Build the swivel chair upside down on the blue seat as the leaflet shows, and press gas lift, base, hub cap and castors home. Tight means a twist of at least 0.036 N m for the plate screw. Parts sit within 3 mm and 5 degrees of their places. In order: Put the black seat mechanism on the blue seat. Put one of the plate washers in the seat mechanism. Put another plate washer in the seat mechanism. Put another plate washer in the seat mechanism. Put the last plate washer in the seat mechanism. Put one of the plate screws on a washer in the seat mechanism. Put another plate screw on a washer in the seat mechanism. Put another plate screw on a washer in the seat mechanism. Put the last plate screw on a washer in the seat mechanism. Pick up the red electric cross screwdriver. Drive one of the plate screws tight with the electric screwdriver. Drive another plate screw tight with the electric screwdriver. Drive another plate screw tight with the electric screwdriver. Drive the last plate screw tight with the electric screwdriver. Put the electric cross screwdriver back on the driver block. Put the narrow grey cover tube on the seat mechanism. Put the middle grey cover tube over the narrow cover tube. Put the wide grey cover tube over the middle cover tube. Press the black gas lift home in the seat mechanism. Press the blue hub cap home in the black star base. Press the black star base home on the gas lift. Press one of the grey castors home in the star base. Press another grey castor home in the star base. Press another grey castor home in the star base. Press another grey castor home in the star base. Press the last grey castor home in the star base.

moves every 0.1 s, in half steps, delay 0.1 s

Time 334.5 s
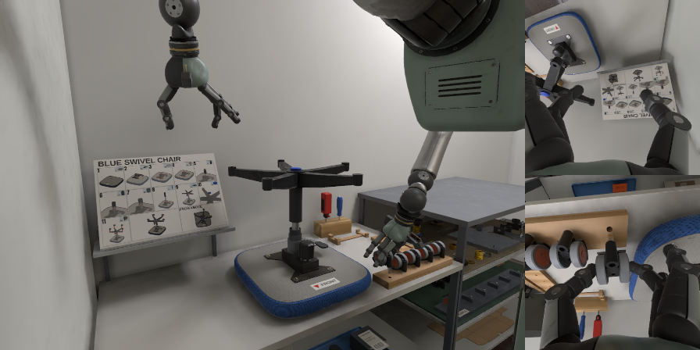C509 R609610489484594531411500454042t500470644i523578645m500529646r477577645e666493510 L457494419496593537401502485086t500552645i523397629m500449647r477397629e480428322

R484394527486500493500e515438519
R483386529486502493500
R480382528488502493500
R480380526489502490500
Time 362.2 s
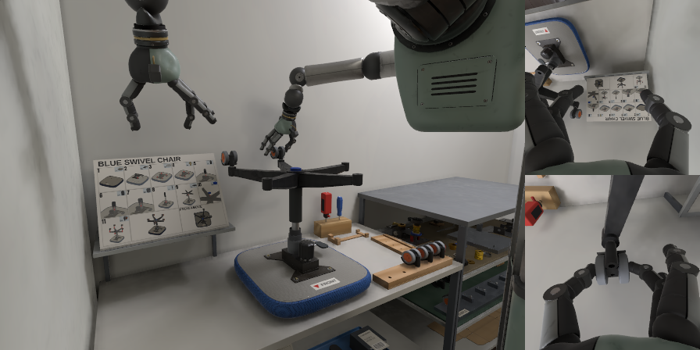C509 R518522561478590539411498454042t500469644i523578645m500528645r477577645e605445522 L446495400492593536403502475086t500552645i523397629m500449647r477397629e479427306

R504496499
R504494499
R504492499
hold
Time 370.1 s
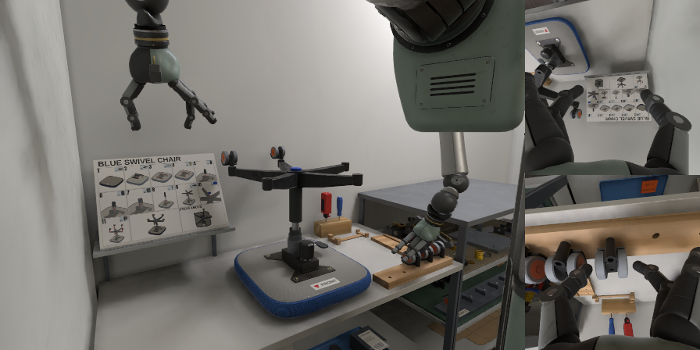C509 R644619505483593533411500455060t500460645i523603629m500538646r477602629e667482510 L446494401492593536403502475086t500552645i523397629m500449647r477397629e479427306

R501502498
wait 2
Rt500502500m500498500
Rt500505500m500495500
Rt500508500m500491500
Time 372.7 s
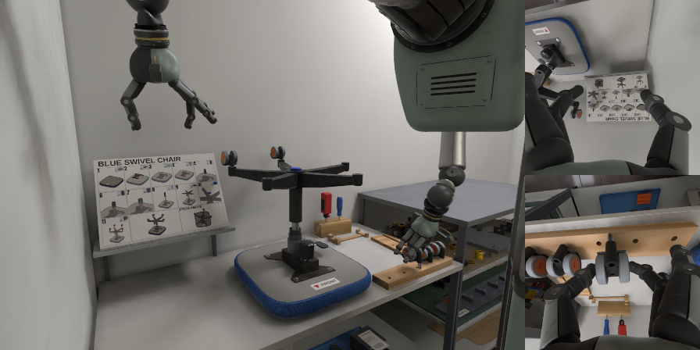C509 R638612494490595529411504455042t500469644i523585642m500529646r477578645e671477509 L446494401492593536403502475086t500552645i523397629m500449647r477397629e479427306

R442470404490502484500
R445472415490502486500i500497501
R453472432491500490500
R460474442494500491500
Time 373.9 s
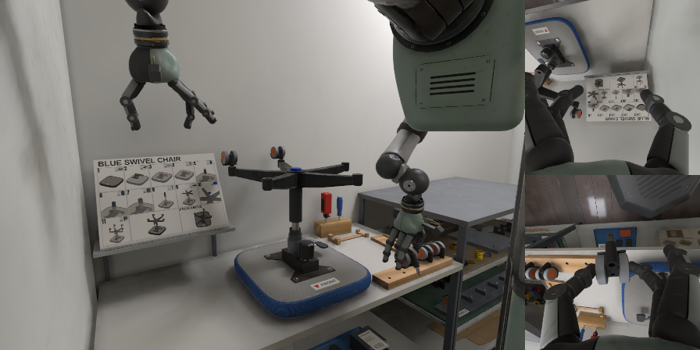C509 R610595455509598515412515455042t500469644i523578645m500529646r477578645e635504509 L446494401492593536403502475086t500552645i523397629m500449647r477397629e479427306

R478480479498500494500e354478501
R474478474498500494500e363476488
R458464459498502494500e343464471
R439446448498502494500e322442452
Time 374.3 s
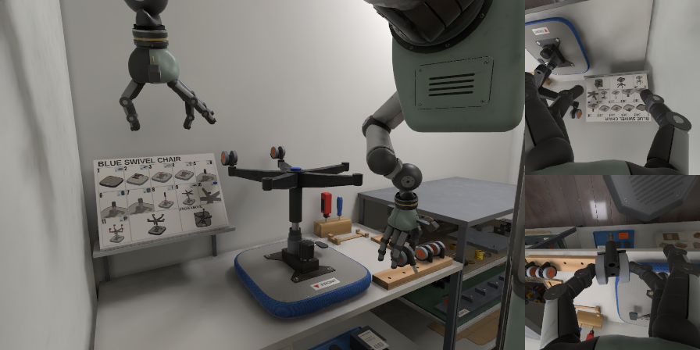C509 R604591449512598513412517456042t500469644i523578645m500529646r477578645e603501509 L446495401492593536403502474086t500552645i523397629m500449647r477397629e479427306

R426436445498500494500e321412441
R422432446498500494500e342388434
R418426449e366364430
R420426455498502499500e405360436
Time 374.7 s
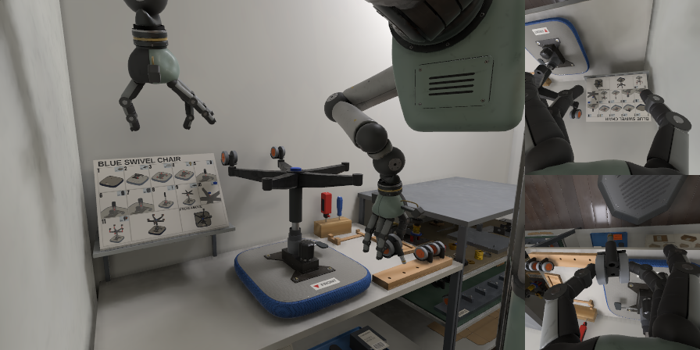C509 R587576437516598513413520455042t500469644i523578645m500529646r477578645e566483496 L445495400493593536403502474086t500552645i523397629m500449647r477397629e479427306

R420424461e444378451
R417420466500500500500e462382456 Le499500502
R416420472501500504500e479394466
R416420479503500505500e490404470
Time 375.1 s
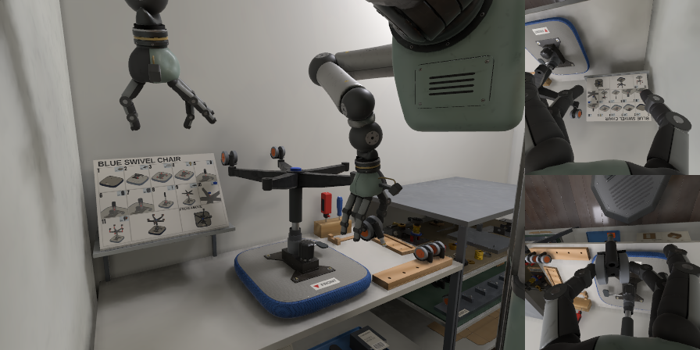C509 R568559429515598513412519456042t500469644i523578645m500529646r477578645e550455483 L446495401492593536403502475086t500552645i523397629m500449647r477397629e479427306

R415420485503500505500e500398467
R415418489504498507500e506408476
R415418498506498509500e511424479
R413420506507500511500e517414471
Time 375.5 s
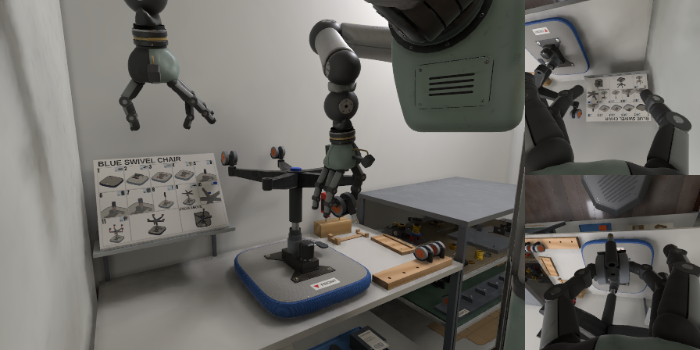C509 R548541426511598516412517456042t500469644i523578645m500529646r477578645e549433476 L445494400493593536403502475086t500552645i523397629m500449647r477397629e479427306

R412422513507500513500e520414468
R412422519510498514500e520430474
R414428529510498514500e520450480
R413434537510498516500e519458485
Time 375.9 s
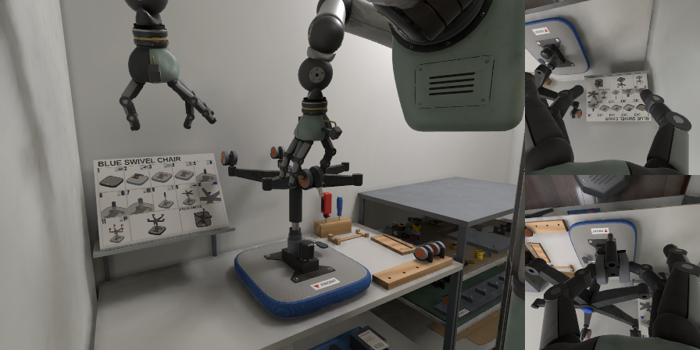C509 R528524429501598522411511456042t500469644i523578645m500529646r477578645e553416470 L446495400493593536403502475086t500552645i523397629m500449647r477397629e479427306

R414444551511498518500e516466490
R417454563513498519500e513474493
R428470566513498519500
R440482563513498517500
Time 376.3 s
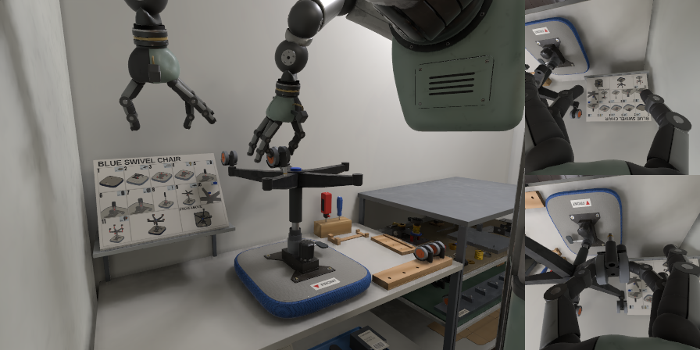C509 R508513441489595530411504455042t500469644i523578645m500529646r477578645e557408468 L446495400493593536403502475086t500552645i523397629m500449647r477397629e479427306

R461492549510498514500
R478500535507498511500
R494502516
hold
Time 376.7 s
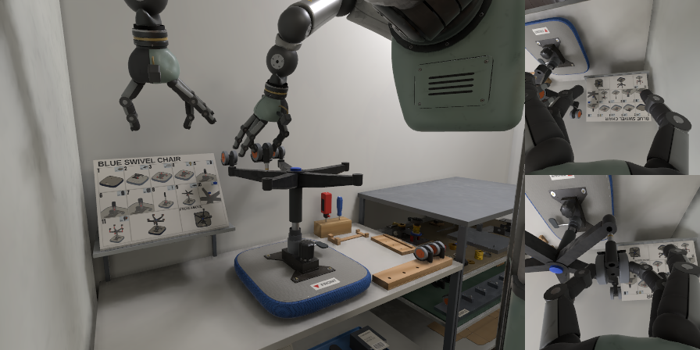C509 R500512451480591536411499454042t500469644i523578645m500529646r477578645e558408469 L446495401493593536403502475086t500552645i523397629m500449647r477397629e479427306

hold
R504498499
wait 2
R506498500
hold
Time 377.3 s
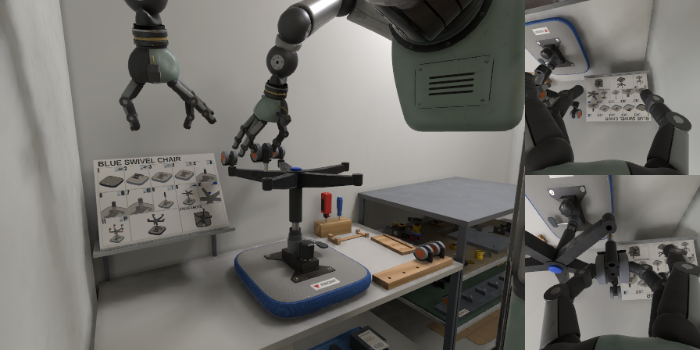C509 R500512451480591536411499454042t500469644i523578645m500529646r477578645e558408470 L446495400493593536403502475086t500552645i523397629m500449647r477397629e479427306

hold
hold
R504502499
R504506499
R504512499502500501500
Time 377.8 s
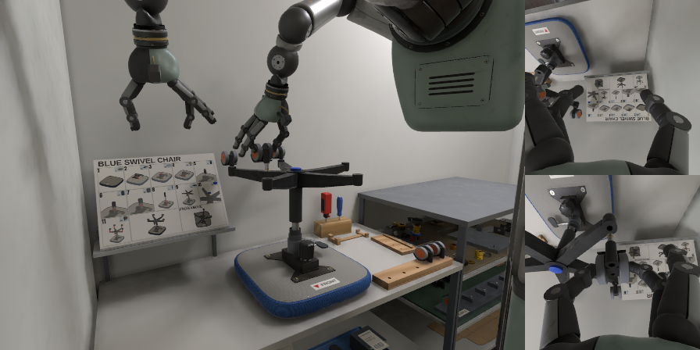C509 R500512451480591536411499454042t500469644i523578645m500529646r477578645e558408470 L446495400493593536403502475086t500552645i523397629m500449647r477397629e479427306

R504514499
R506512498
R506508498
R504506499501502502500
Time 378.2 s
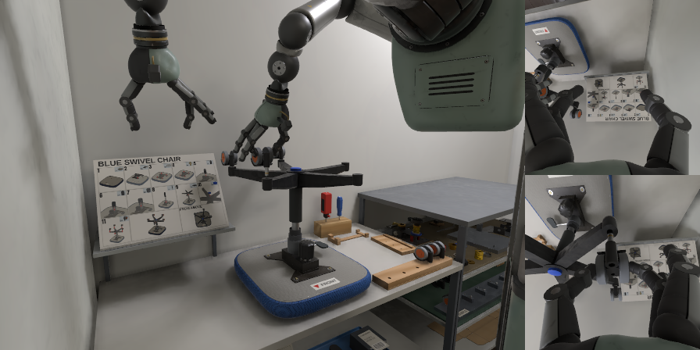C509 R500515450480591537411499454042t500469644i523578645m500529646r477578645e557409469 L446495400493593536403502475086t500552645i523397629m500449647r477397629e479427306

R504506501
R504508501
R502510499e496502493
R502508499e496502493
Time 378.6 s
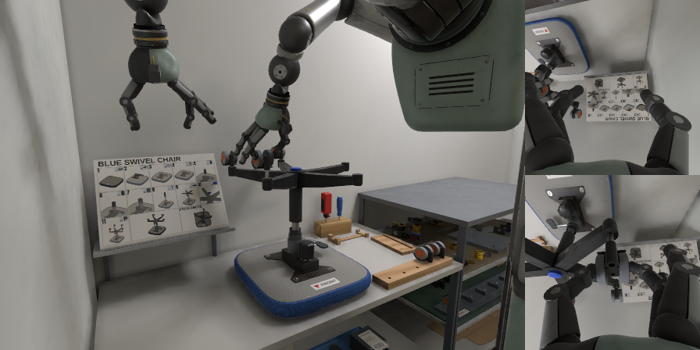C509 R501517450479590537411498455042t500469644i523578645m500529646r477578645e556411469 L446495400493593536403502475086t500552645i523397629m500449647r477397629e479427306

R504504501
hold
hold
hold
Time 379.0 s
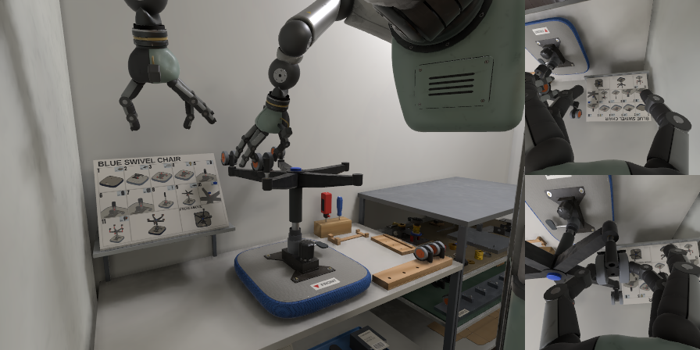C509 R500519450479590537411498455042t500469644i523578645m500529646r477578645e555411468 L446495400493593536403502475086t500552645i523397629m500449647r477397629e479427306

R502504499
R502512499
R504520499
R504522499
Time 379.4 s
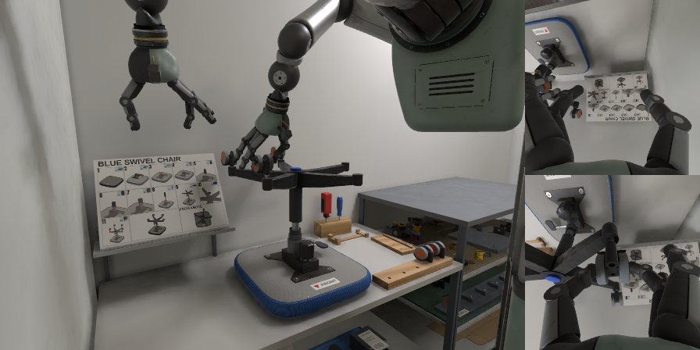C509 R500521450479591537411498455042t500469644i523578645m500529646r477578645e555412468 L446495400493593536403502475086t500552645i523397629m500449647r477397629e479427306

R504520499
R504524499
R504526499
R502528499
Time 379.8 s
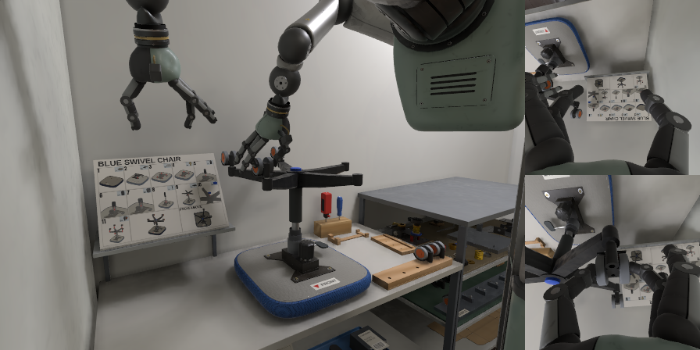C509 R501523450479590538411498455042t500470644i523578645m500529645r477578645e553414468 L446494400492593536403502475086t500552645i523397629m500449647r477397629e479427306

Rt500530489i500499501m500457480
R502528499
hold
R502528499498498499500
hold
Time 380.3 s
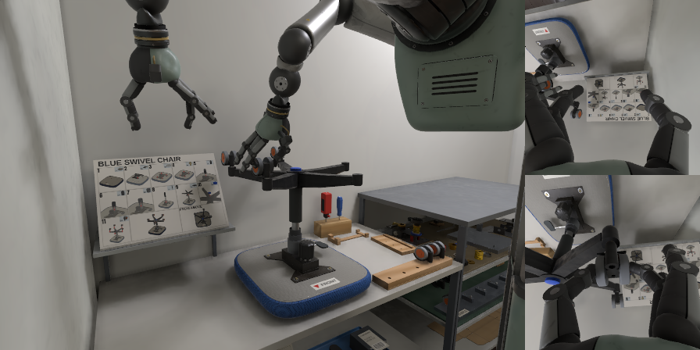C509 R500523450479590538411498455042t500470643i523578645m500529645r477578645e553414468 L446494400492593536403502475086t500552645i523397629m500449647r477397629e479427307

R502526499
R502522499
R502518499
R502508499
R502500499
R502496499
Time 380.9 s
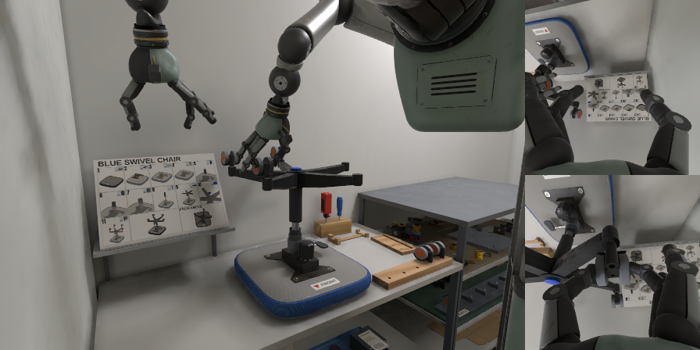C509 R500523450479590538411498455042t500469644i523578646m500529645r477578645e553414468 L446495400492593536403502475086t500552645i523397629m500449647r477397629e479427307

R504494499
R504494499
hold
R502494499
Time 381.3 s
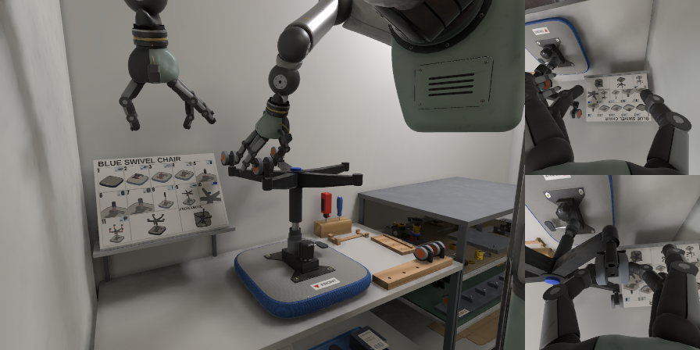C509 R500522450479590537411498455042t500469644i523578646m500528645r477578645e554414468 L445495401493593536403502475086t500552645i523397629m500449647r477397629e479427306

hold
Rt500524493m500466487
Rt500508498m500488497
Rt500499500m500500501
Rm500501500
hold
R504498501t500500499m500501499
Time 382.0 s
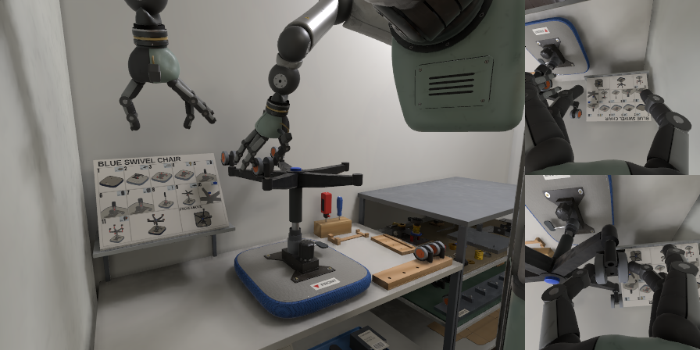C509 R500522450479590537411498455047t500466644i523578646m500530646r477578645e554413468 L446494400493593536403502475086t500552645i523397629m500449647r477397629e479427306

Rt500498500m500502500
Rt500495500i500508496m500507500r500508496
Rt500494501i500514492r500514492
Rt500496501i500514492m500505501r500514492
Ri500513491r500513492
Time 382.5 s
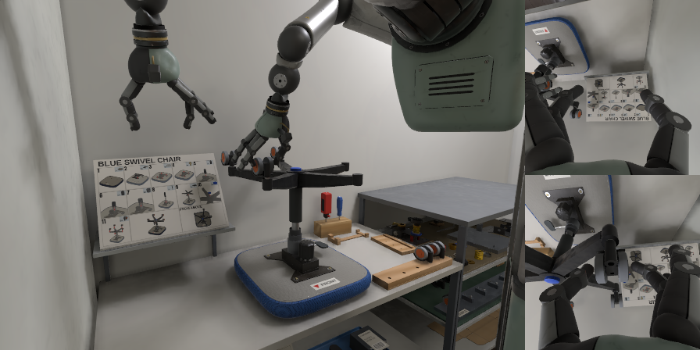C509 R500522450479590537411498454057t500461645i523587641m500536646r477587640e554413469 L446495400493593536403502475086t500552645i523397629m500449647r477397629e479427306

Ri500512491r500510494
Ri500510492r500508494
R504494499r500506495
R504488501
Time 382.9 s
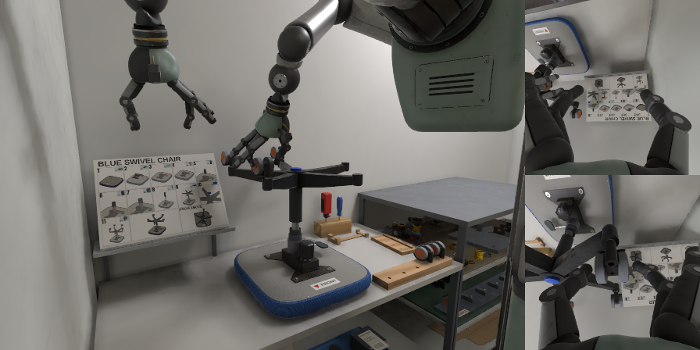C509 R500522450479590537411498454060t500460645i523600631m500538647r477599632e554413468 L446495400493593536403502475086t500552645i523397629m500449647r477397629e479427306

R506474509498500499500
R511458518e525472518
R524444535493500498500r500501499e545462536
R539436554490500494500e563462560
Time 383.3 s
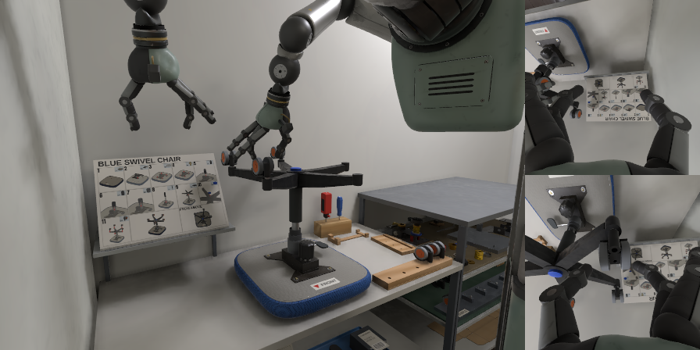C509 R502515453480591536411498454060t500460645i523602630m500538647r477602630e557410471 L445495400493593536403502475086t500552645i523397629m500449647r477397629e479427306

R556440572488500493500e580468578
R569452581486502493500e592476583
R580468584488502493500e598486582
R590484582488500493500e599498577
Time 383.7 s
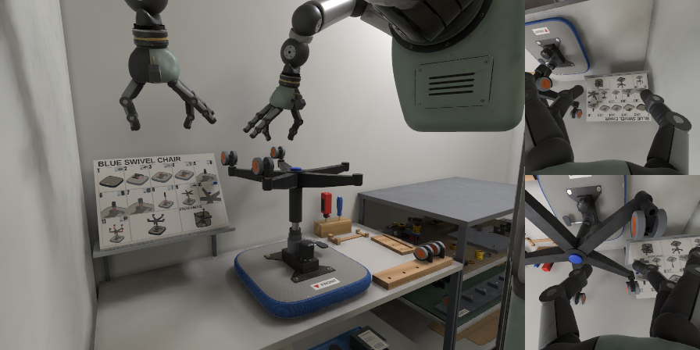C509 R514503469484595527411498455060t500460645i523602630m500538647r477602629e575402487 L446495401493593536403502475086t500552645i523397629m500449647r477397629e479427306

R594500575490500492500e600510573
R598512574490500494500e600520567
R601524569492500494500e601528560
R600530565493500496500e599534553
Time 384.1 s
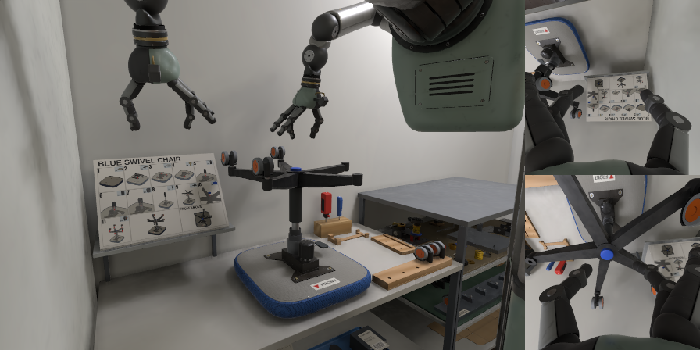C509 R535505486489598519411498454060t500460645i523602630m500538647r477602629e599403504 L446494400493593536403502475086t500552645i523397629m500449647r477397629e479427306

R600538559493500496500e599542546
R602546556495500495500e599550540
R601550552497500495500e598556534
R600552548497502497500e600562526
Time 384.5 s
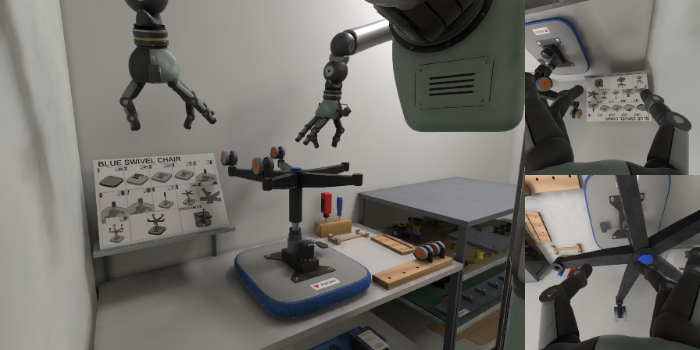C509 R556514499492599514411499454060t500460645i523602630m500538647r477602629e622413515 L446495401493593536403502475086t500552645i523397629m500449647r477397629e479427306

R598558544498502499500e605582522
R597562541498500499500e607596513
R596564537e610604500
R597568532499500498500e612612485
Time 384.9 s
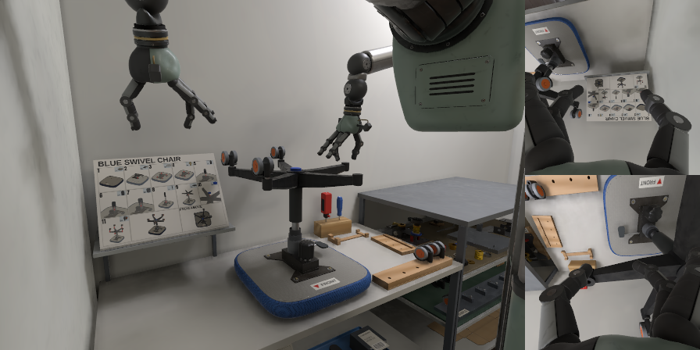C509 R577527509493599511411499455060t500460645i523602630m500538647r477602629e646431519 L446494401493593536403502475086t500552645i523397629m500449647r477397629e479427306

R594570529e606610470
R592570528502500499500
R593572523e596568440 Le499498504
R591574517504500501500e585538436
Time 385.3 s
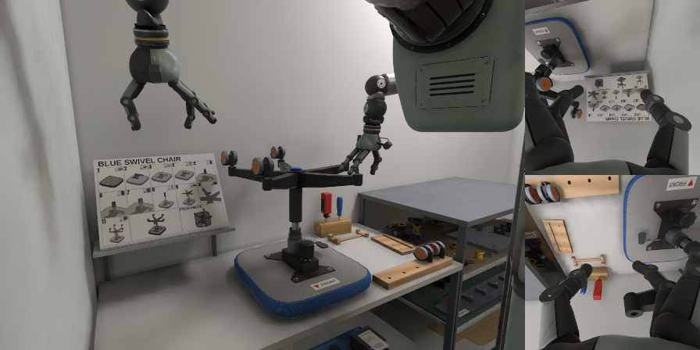C509 R598543516493599511411499454060t500460645i523602630m500538647r477602629e671455512 L446494401493593536403502475086t500552645i523397629m500449647r477397629e479427306

R595580516506500500500e581518431
R592580513507500502500e572508429
R589582510507500502500e563508432
R586584504507500504500e548498440
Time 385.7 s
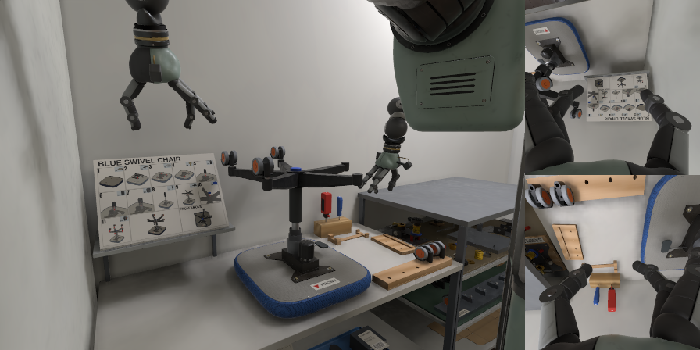C509 R618561520492599515411500455060t500460645i523602630m500538647r477602629e689460497 L446494401492593536403502475086t500552645i523397629m500449647r477397629e479427306

R587588500507500504500e532474463
R584588497507500504500e505460495
R580590491510500506500e483462521
R577590488510498508500e466478544
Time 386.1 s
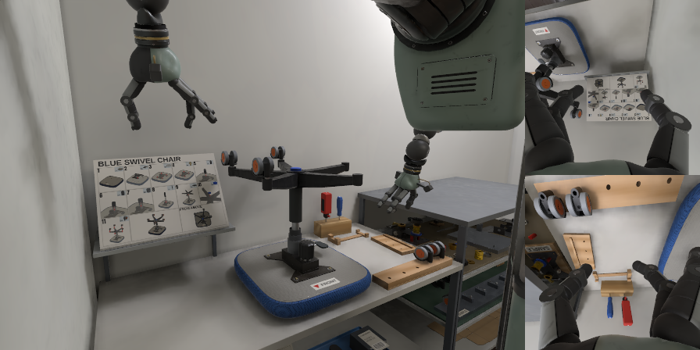C509 R637581521490597521411500455060t500460645i523602630m500538647r477602629e695456489 L446494401492593536403502475086t500552645i523397629m500449647r477397629e479427306

R576590482510498508500e450504561
R573588479512500507500e434530573
R564580477512500507500
R554572476510500506500
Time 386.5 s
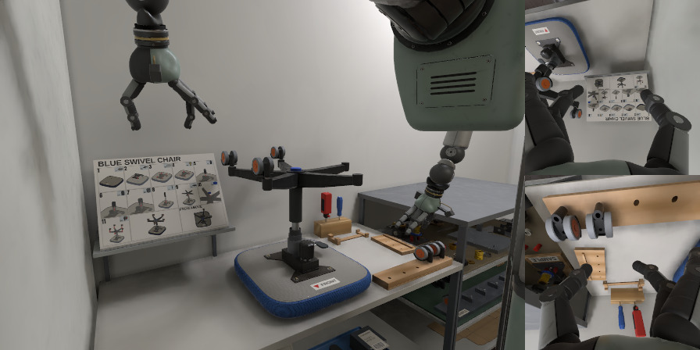C509 R654600518486595529411500454060t500460645i523602630m500538647r477602629e685456501 L446494401492593536403502475086t500552645i523397629m500449647r477397629e479427306

R536554480507500504500e459564523
R521532484505500505500e483548505
R513516488
hold
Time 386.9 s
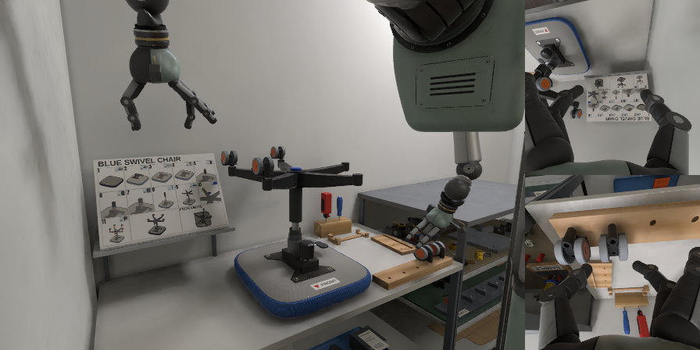C509 R662611514483593533411500454060t500460645i523602630m500538647r477602629e676469508 L446494401492593536403502475086t500552645i523397629m500449647r477397629e479427306

R499500498
hold
hold
R499506496
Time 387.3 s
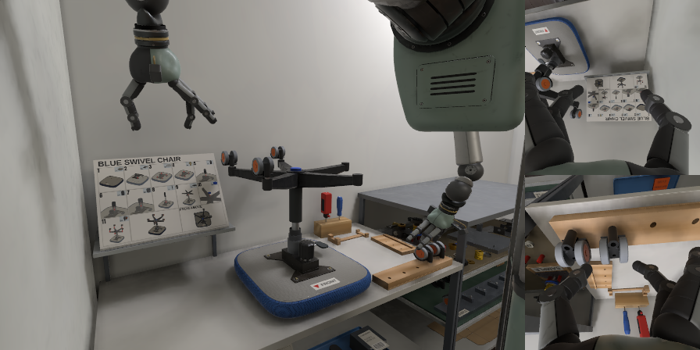C509 R662611514482593533411499454060t500460645i523602630m500538647r477602629e675470508 L446494401492593536403502475086t500552645i523397629m500449647r477397629e479427306

R497514495
R496522493499500498500
R494526493e493528498
R498528494e500528492
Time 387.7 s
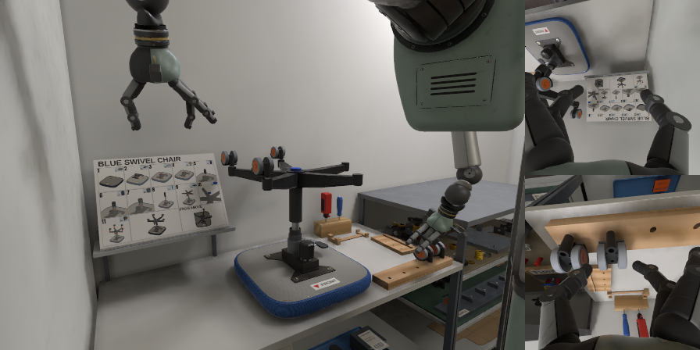C509 R661615514483593533411500454060t500460645i523602630m500538647r477602629e673473508 L446494401492593536403502475086t500552645i523397629m500449647r477397629e479427306

R503528495e495528495
R502522499
R498514501
hold
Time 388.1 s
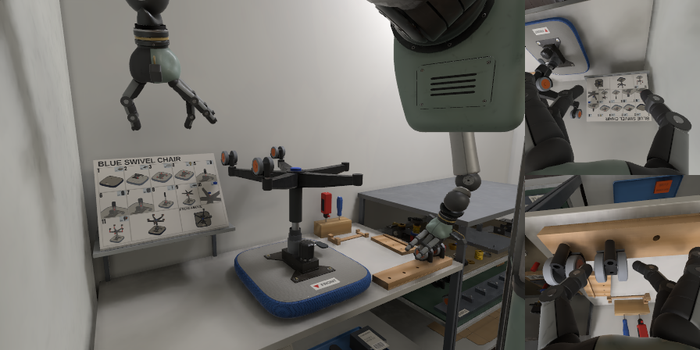C509 R661620513483593533411500454060t500460645i523602630m500538647r477602629e672479507 L446494401492593536403502475086t500552645i523397629m500449647r477397629e479427306

R501502498
hold
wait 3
R500498500
R498498501
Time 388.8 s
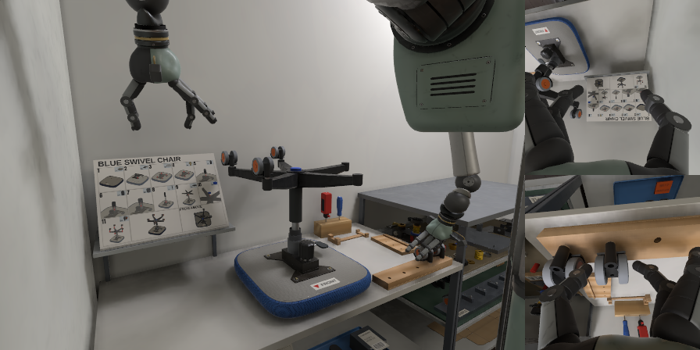C509 R661621513483593533411500454060t500460645i523602630m500538647r477602629e672480507 L446494401492593536403502475086t500552645i523397629m500449647r477397629e479427306

hold
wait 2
Rt500503500m500497500
Rt500507500m500493500
Rt500510500m500490500
